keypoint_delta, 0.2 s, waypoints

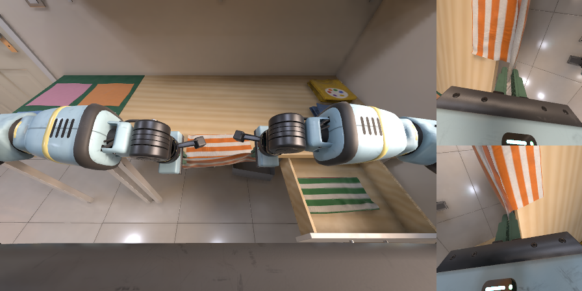R 127 413 292, -7 91 41, 0 -41 91, 2. L -119 412 270, 7 91 40, 0 40 -92, 10. Base. Head 0 52. Camera 1301, 0 78 62, 100 0 0

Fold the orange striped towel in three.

R500519546500508471500516465 L500519546500507471500517465 B500500500
